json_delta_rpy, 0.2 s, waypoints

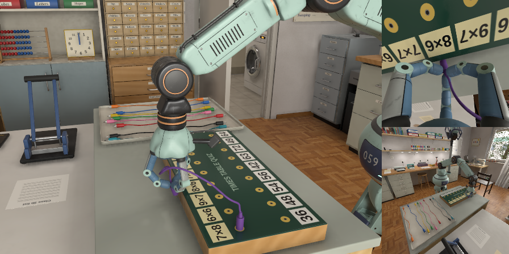R 644 0 45, 1 -1 -100, 70 71 0, 8, tips 0 -14 130, 9 6 128, -9 8 131. Base. Camera 765 611 436, -24 -90 -37, -97 26 0

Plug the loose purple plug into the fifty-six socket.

{"arm": {"position": {"x": -1.9, "y": 0.1, "z": 2.1}, "grip": 0.03, "thumb": {"thumb_x": 0.0, "thumb_y": 0.6, "thumb_z": -0.7}, "index": {"index_x": -0.4, "index_y": -0.5, "index_z": 1.0}, "middle": {"middle_x": 2.5, "middle_y": -4.1, "middle_z": -1.8}}, "base": {"forward": 0.1, "left": 0.0, "turn_left": 0.0}}
